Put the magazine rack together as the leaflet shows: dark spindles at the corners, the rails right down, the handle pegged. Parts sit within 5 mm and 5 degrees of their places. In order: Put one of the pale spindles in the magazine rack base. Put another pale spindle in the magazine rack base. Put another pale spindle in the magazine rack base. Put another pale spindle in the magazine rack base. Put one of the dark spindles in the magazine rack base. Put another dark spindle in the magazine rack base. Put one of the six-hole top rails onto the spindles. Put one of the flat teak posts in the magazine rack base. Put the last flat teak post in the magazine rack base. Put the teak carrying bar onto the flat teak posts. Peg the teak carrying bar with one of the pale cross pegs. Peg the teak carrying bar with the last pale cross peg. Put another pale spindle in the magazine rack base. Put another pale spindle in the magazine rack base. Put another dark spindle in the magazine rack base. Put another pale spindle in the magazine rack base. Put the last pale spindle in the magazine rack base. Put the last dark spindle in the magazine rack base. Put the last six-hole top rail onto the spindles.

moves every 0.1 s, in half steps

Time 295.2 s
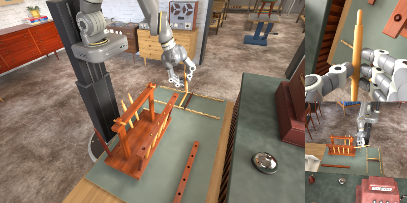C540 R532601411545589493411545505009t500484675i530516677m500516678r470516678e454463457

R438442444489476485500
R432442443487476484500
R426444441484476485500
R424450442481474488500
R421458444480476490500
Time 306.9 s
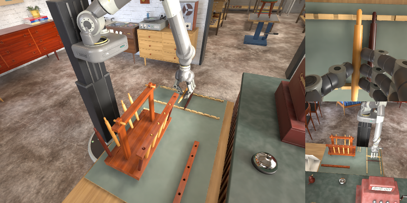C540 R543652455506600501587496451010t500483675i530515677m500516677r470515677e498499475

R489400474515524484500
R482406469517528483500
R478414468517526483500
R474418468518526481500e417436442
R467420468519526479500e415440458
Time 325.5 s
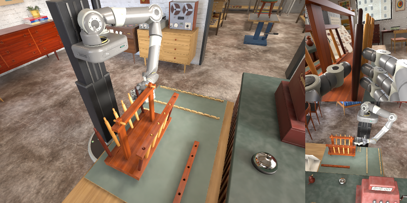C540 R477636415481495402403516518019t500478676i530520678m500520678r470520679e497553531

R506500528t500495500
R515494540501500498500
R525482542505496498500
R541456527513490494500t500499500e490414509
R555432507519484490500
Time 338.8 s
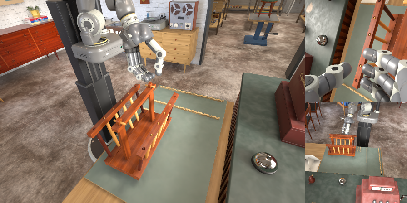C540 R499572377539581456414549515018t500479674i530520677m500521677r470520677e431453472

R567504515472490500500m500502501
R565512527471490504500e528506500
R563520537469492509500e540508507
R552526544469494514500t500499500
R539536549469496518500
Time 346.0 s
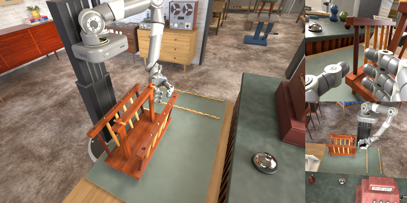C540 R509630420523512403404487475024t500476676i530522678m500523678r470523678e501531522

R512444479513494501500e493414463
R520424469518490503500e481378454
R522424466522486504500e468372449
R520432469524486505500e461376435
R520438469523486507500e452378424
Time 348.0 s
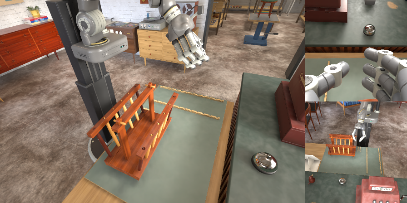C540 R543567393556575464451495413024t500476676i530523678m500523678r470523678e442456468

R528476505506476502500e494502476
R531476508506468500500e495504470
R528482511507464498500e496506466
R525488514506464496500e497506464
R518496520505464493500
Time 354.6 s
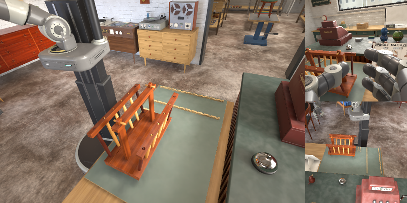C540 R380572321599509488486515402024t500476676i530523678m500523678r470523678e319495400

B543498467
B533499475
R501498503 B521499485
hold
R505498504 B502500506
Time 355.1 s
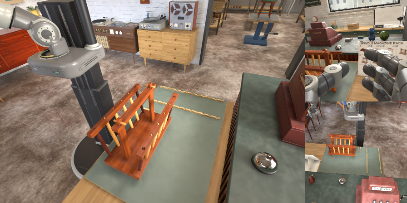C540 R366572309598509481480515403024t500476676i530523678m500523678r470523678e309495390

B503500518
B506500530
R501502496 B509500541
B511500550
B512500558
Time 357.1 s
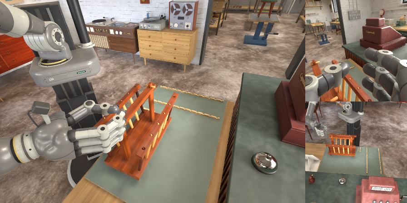C540 R472572321585509552551514415024t500476676i530523678m500523678r470523678e375495342

hold
hold
hold
hold
R501510498
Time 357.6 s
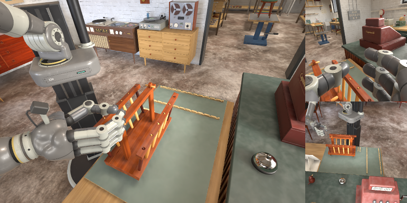C540 R471572321585509552551514415024t500476676i530523678m500523678r470523678e374495342

R500524496
R498552493
R497580490
R495598492500498500500
R491604490499498502500
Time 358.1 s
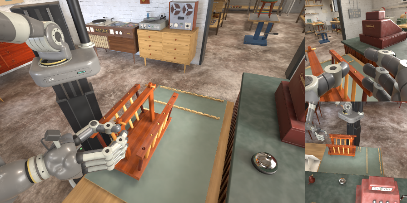C540 R471592319584509553552514416024t500476676i530523678m500523678r470523678e375508334

R487606490500498504500
R484604492
R489604496
R494606500498504499500
R503600503498506499500
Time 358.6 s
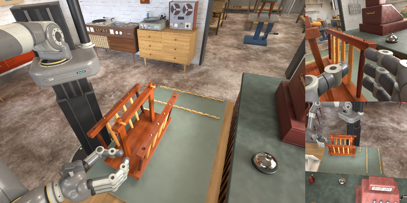C540 R468622318584509553552515416024t500476676i530523678m500523678r470523678e375533327

R510588506498506499500e516566491
R518562509497506501500e517546494
R520534510e510522497
R510512506e504504500
R501504503e500498500
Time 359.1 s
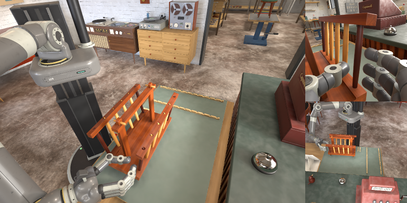C540 R472634320586510551549514414024t500476676i530523678m500523678r470523678e378544325

Re498500499
hold
R500500500500500500500
R507500503
R518500509
R526502516
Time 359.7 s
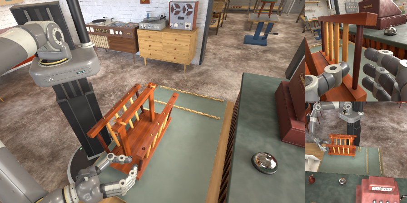C540 R473634320586510551549514414024t500476676i530523678m500523678r470523678e379544325

R530504518
R528502517
R521502512t500503501i500496500m500496500r500495500
R510500506t500504501i500495500m500495500r500494500
R503500503t500505500i500495500m500495500r500494500
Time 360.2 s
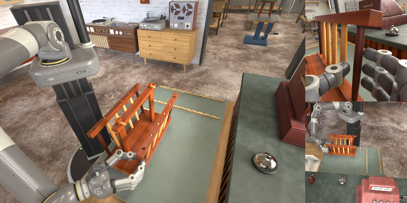C540 R480635324586510551549514414020t500477676i530520678m500520678r470519679e382545325

Rt500506500i500495500m500495500r500494500
R500500500t500506500i500495500m500495500r500494500
Rt500503500i500495500m500495500r500499499
Rt500502499i500499499m500499499r500497499
R502500501501492498500t500512494i500494497m500494497r500492496
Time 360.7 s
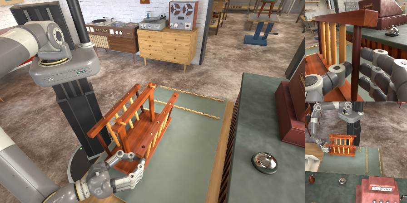C540 R480635324586510551549514414012t500481677i530515679m500516679r470516679e382544325

R503500499503486499500t500523489i500489495m500488495r500486495
R505500498504480500500t500530485i500485494m500484494r500483493
R501502496504474500500t500528486m500484494r500483493
R506502502505472498500t500516492r500485494
R510502506505476498500t500511495i500493498m500491497r500490497
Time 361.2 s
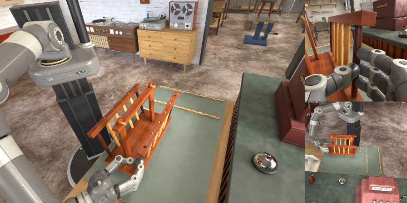C540 R479635322574507567565516426000t500494671i530509676m500511677r470510676e390553326

R508502507503480499500t500508496i500495498m500493497r500493497
R505502508503484499500t500505498i500497499m500495498r500495498
R505502508t500501500i500499500m500497499r500497499
Rt500497501i500502501m500498499r500499500
Rt500495503i500504502m500499500r500501501
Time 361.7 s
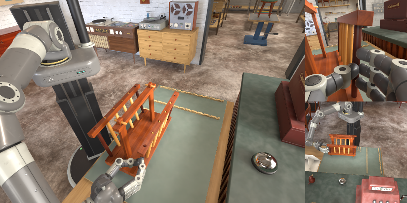C540 R480635322567505574573516434000t500493672i530509676m500512677r470510677e395559327

Rt500495502
hold
Rm500500499
R502500507t500496501i500503500m500502500r500502500
Rt500491502i500507501m500507501r500508501
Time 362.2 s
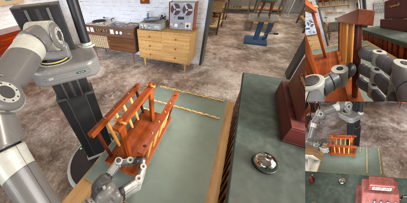C540 R480635323566505575573516434004t500487674i530513678m500513677r470512677e395559327

R502502505t500488502i500510501m500509501r500511501
Rt500490501i500508500m500509501r500509501
Rr500506500
R498498499m500502500r500502500
R491498490
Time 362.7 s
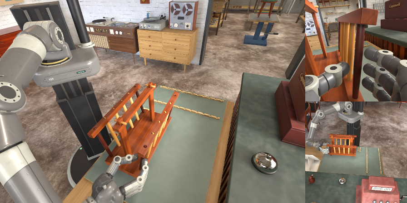C540 R480635323566505575573517434024t500476676i530522678m500523678r470523678e395560327

R481498478t500499500
R466498461
R454496448
R443496437
R439496431
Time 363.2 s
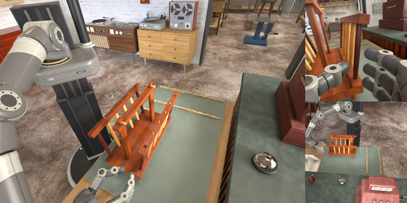C540 R468634309567505574573517434024t500475676i530523678m500523678r470523678e392566327

R457498451
R479498477
R490498487
R488498487
R488500487
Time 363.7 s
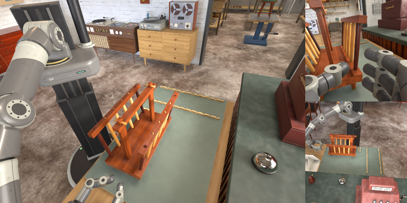C540 R461634302567505575573517434024t500475676i530523678m500523678r470523678e392576330

R488498487
R487498489
R489496489499496497500
R489498489501498498500e523562528
R493502491502502501500e513540522
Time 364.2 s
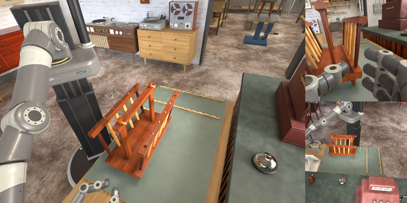C540 R458633299566505575573516434024t500475676i530523678m500523678r470523678e396587334

R493500495e503514510
Re500502504
hold
hold
hold
R495502509e470472482
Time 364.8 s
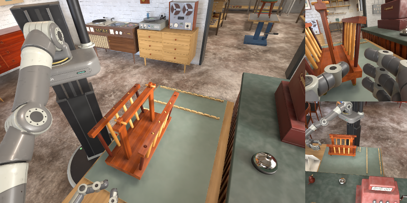C540 R458633298566505575573516434024t500475676i530523678m500523678r470523678e397589335

R501504513e444444472
R515498512498506499500e436436471
R526500521497510501500
R530498529497512503500
R527500534497512503500
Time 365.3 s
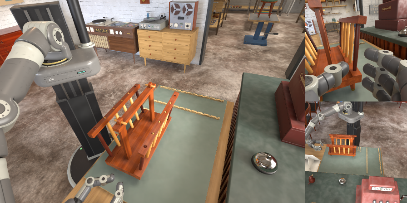C540 R462634304570505571570516430024t500475676i530523678m500523678r470523678e380573328

R528500539497514503500
R535502548497516501500
R538502551497518501500
R536502551499516504500
R528500539499512504500
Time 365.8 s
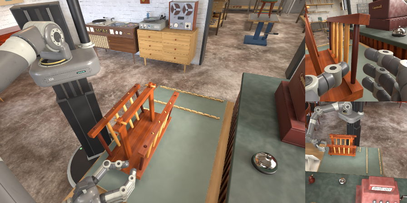C540 R472634317579508561559515421024t500475676i530523678m500523678r470523678e367562327

R518500524497508501500
R508500512
R501500503500502500500
hold
hold
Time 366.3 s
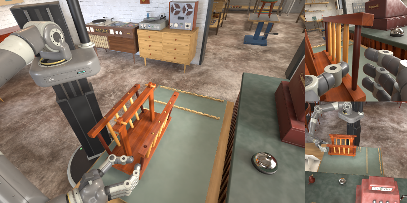C540 R475634320581509558556515419024t500475676i530523678m500523678r470523678e365560327

hold
hold
R501502503
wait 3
R509500505
R518500509
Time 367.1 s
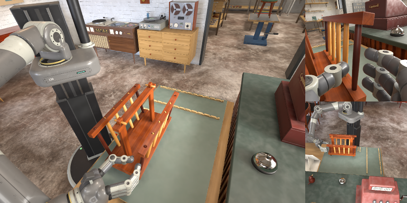C540 R476634321581509558556515419024t500475676i530523678m500523678r470523678e365560327

R525502514
R526502516
R523502518
R518502515
R510502508
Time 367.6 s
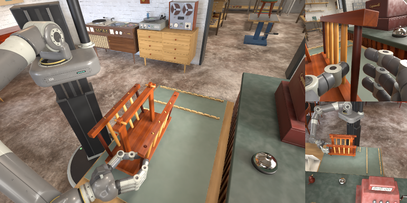C540 R482635325581509558556515419024t500475676i530523678m500523678r470523678e368561327

R504500501
hold
hold
Rt500504500i500496500m500495500r500496500
Rt500505500r500495500
R498500499t500505500i500496500m500495500r500495500
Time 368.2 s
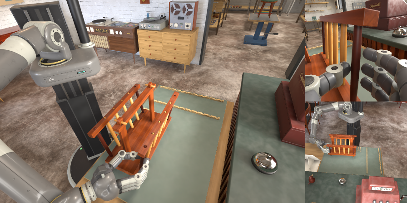C540 R482635325581509558556515419017t500479676i530519678m500519678r470519678e368561327

Rt500505500i500496500m500494500r500495500
Rt500505500i500496500m500495500r500495500
Rt500499500i500496500m500499500r500495500
Rt500501500i500500501m500498499r500499500
Rt500505498i500499499m500496498r500499499
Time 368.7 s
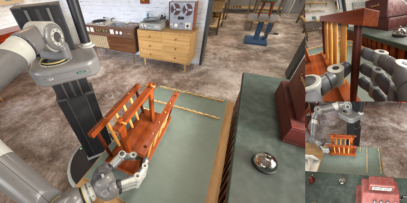C540 R482635325581509558556515419014t500479676i530517679m500516679r470515679e368561327

Rt500510496i500498498m500495498r500497498
Rt500512496i500496498m500494498r500496498
hold
Rt500510496r500496498
Ri500495499
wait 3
R498498499
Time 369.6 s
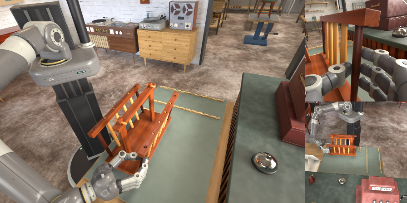C540 R482635325581508558556515419011t500482676i530516678m500516678r470515678e368561327

R497498497
R497500497500496500500
R499500497500492500500
R501500498503486499500
R501500496503480499500
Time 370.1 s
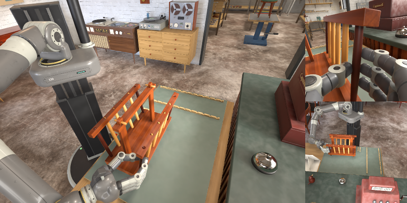C540 R482635324578508563561515422011t500482676i530516678m500516678r470515678e372562327

R503500497503478499500
R503500497504478500500
R503500499504480500500
R503500499503486499500
R501500498501492498500
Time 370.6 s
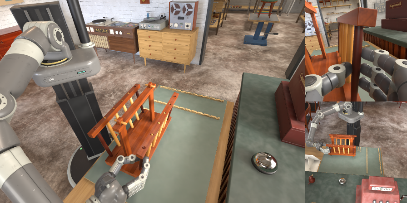C540 R482635324565505576574517435011t500482676i530516678m500516678r470515678e386568327

R500500500
hold
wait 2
R499500502
R501500503
R500500500
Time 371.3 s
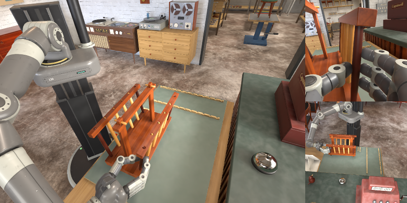C540 R482635324564504577575517436011t500482676i530516678m500516678r470515677e387569328

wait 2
Rt500507497i500497498m500495498r500497499
Rt500502500i500499500m500498500r500499500
Rt500499500i500501500m500501500r500501500
Rt500498500i500502500m500502500r500502500
Rt500497500i500503500m500503500r500503500
Rt500496500i500504500m500504500r500504500
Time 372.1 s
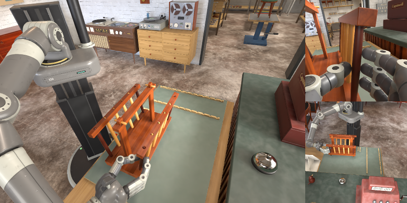C540 R482635324564504577575517436017t500479676i530519678m500519679r470518678e387569328

Rt500496500i500504500m500505500r500504500
Rm500504499r500503500
Rm500502499r500502500
hold
Rr500501500
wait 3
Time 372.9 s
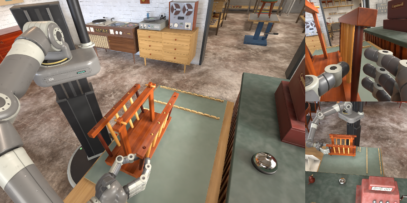C540 R482635324564504577575517436024t500476676i530522678m500523678r470522678e387569328

R493498491
R484498481
R475498471
R471498465
R474494468500502500500
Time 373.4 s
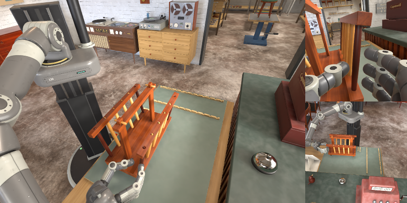C540 R476634317564505576575517436024t500476676i530522678m500523678r470522678e387571328

R475488475500506500500
R470476478500512500500
R464466477500520500500
R458460475500524500500
R458460475500522500500
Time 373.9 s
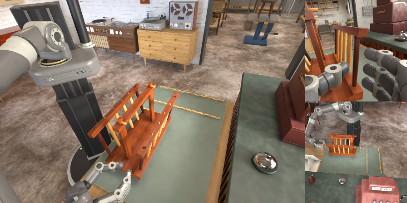C540 R467626310576505565564517425024t500476676i530522678m500523678r470522678e372562327

R469470481500518500500e436468505
R481480488500512500500
hold
R499498497
R501500498500500500500
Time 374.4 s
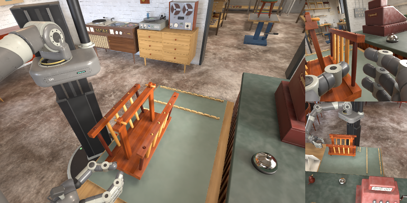C540 R464623308580505559558517420024t500476676i530522678m500523678r470522678e362556328

R500500500
hold
hold
hold
hold
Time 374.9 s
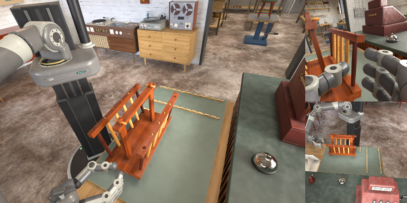C540 R464623308581505559558517420024t500476676i530522678m500523678r470522678e362556328

hold
hold
hold
hold
hold
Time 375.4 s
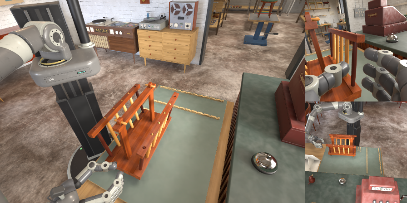C540 R464623308581505559558517420024t500476676i530522678m500523678r470522678e362556328

done
